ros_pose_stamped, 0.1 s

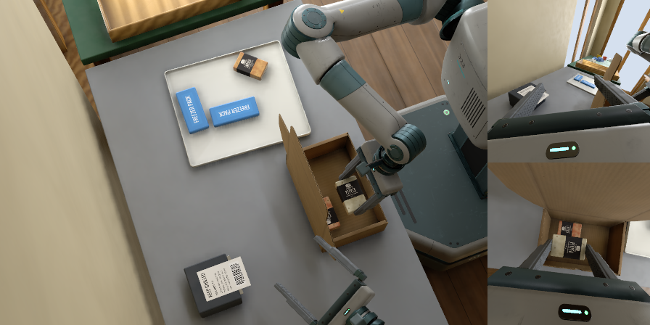R 479 124 124, 38 0 -93, 0 -100 0, 84. L 676 263 230, 39 -91 -14, -84 -41 36, 128. Base. Camera 856 575 1850, -8 -34 -94, -94 34 -4
right_pose: {position: {x: 0.4795, y: 0.1239, z: 0.1243}, orientation: {x: 0.981, y: -0.001, z: 0.193, w: 0.000}}
right_gripper: {position: 0.0844}
left_pose: {position: {x: 0.6761, y: 0.2628, z: 0.2298}, orientation: {x: 0.697, y: -0.295, z: 0.471, w: 0.454}}
left_gripper: {position: 0.1280}
base: {forward: 0.0000, left: 0.0000, turn_left: 0.000}

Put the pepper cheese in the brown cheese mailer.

right_pose: {position: {x: 0.4792, y: 0.1240, z: 0.1019}, orientation: {x: 0.981, y: 0.000, z: 0.193, w: 0.001}}
right_gripper: {position: 0.0718}
left_pose: {position: {x: 0.6761, y: 0.2629, z: 0.2298}, orientation: {x: 0.697, y: -0.295, z: 0.471, w: 0.454}}
